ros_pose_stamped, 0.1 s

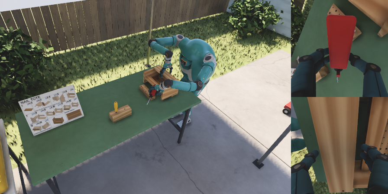R 404 7 164, 0 0 -100, 100 3 0, 108, tips 0 -63 146, 12 62 147, -12 62 147. L 672 167 148, 20 -55 -81, -63 56 -54, 35, tips 0 26 144, 12 -26 146, -12 -26 146. Base. Camera 1506 1246 1359, -42 -60 -68, -84 53 5
right_pose: {position: {x: 0.4037, y: 0.0068, z: 0.1638}, orientation: {x: 0.695, y: 0.719, z: -0.001, w: 0.002}}
right_gripper: {position: 0.1079}
right_thumb: {thumb_x: 0.0000, thumb_y: -0.0634, thumb_z: 0.1458}
right_index: {index_x: 0.0115, index_y: 0.0616, index_z: 0.1466}
right_middle: {middle_x: -0.0115, middle_y: 0.0618, middle_z: 0.1466}
left_pose: {position: {x: 0.6721, y: 0.1670, z: 0.1478}, orientation: {x: 0.352, y: -0.883, z: 0.310, w: 0.008}}
left_gripper: {position: 0.0350}
left_thumb: {thumb_x: 0.0000, thumb_y: 0.0257, thumb_z: 0.1445}
left_index: {index_x: 0.0115, index_y: -0.0264, index_z: 0.1463}
left_middle: {middle_x: -0.0115, middle_y: -0.0264, middle_z: 0.1461}
base: {forward: 0.0000, left: 0.0000, turn_left: 0.000}

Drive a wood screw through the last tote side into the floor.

right_pose: {position: {x: 0.4034, y: 0.0068, z: 0.1638}, orientation: {x: 0.695, y: 0.719, z: -0.001, w: 0.002}}
right_gripper: {position: 0.1083}
right_thumb: {thumb_x: 0.0000, thumb_y: -0.0633, thumb_z: 0.1459}
right_index: {index_x: 0.0115, index_y: 0.0620, index_z: 0.1465}
right_middle: {middle_x: -0.0115, middle_y: 0.0622, middle_z: 0.1465}
left_pose: {position: {x: 0.6639, y: 0.1597, z: 0.1595}, orientation: {x: 0.398, y: -0.847, z: 0.349, w: 0.043}}
left_gripper: {position: 0.0200}
left_thumb: {thumb_x: 0.0000, thumb_y: -0.0123, thumb_z: 0.1244}
left_index: {index_x: 0.0115, index_y: 0.0064, index_z: 0.1332}
left_middle: {middle_x: -0.0115, middle_y: 0.0066, middle_z: 0.1331}
base: {forward: -0.0001, left: 0.0003, turn_left: 0.000}
